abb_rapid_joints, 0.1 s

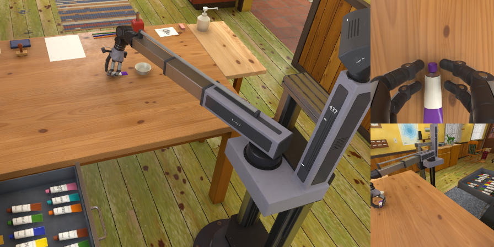R joints 69 237 232 18 -84 19, 475 -882 777, 32 1 -95, 2 -100 0, 21, tips 18 -18 146, 18 18 146, -18 25 146, -18 -24 146. Torso joints 680. Camera 852 834 2030, -33 -66 -68, -92 37 10
MoveAbsJ [68.7,236.7,232.2,17.9,-83.6,19.3], vmax, fine, tool0;
g_MoveTo 20.6;
Set_thumb [18.4,-18.2,146.1];
Set_index [18.4,18.4,146.3];
Set_middle [-18.4,25.1,146.0];
Set_ring [-18.4,-24.1,146.1];
Set_torso [680.0];

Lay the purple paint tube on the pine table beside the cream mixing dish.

MoveAbsJ [70.4,230.8,226.4,25.4,-81.5,16.6], vmax, fine, tool0;
g_MoveTo 39.3;
Set_thumb [18.4,-27.8,146.7];
Set_index [18.4,27.4,146.3];
Set_middle [-18.4,31.8,146.1];
Set_ring [-18.4,-29.1,146.1];
